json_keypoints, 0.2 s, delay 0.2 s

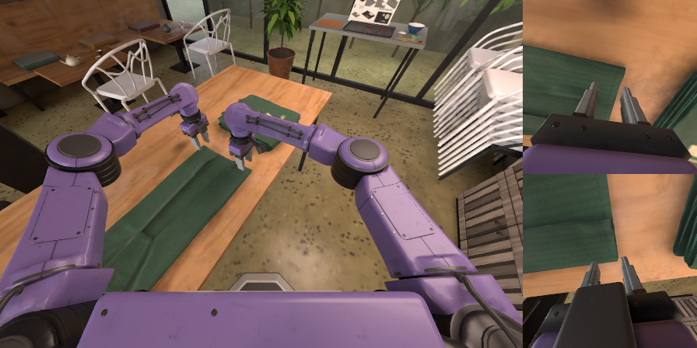R 556 64 66, -1 0 -100, 86 -51 -1, 40. L 663 253 66, 0 -1 -100, 86 -51 0, 41. Base. Head 0 54. Camera 123 0 592, 58 0 -81, 0 -100 0
{"right": {"points": [556.8, 64.1, 186.2, 529.7, 79.0, 66.4, 581.6, 48.1, 66.1]}, "left": {"points": [663.7, 253.3, 185.7, 689.8, 237.1, 65.7, 637.0, 268.0, 65.7]}, "base": [0.0, 0.0, 0.000], "head": [-0.001, 0.949]}

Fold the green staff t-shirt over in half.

{"right": {"points": [563.5, 79.0, 175.7, 537.9, 94.7, 55.7, 589.0, 62.6, 55.7]}, "left": {"points": [672.5, 253.0, 177.2, 698.3, 236.3, 57.3, 646.5, 268.8, 57.1]}, "base": [-0.1, 0.0, 0.000]}
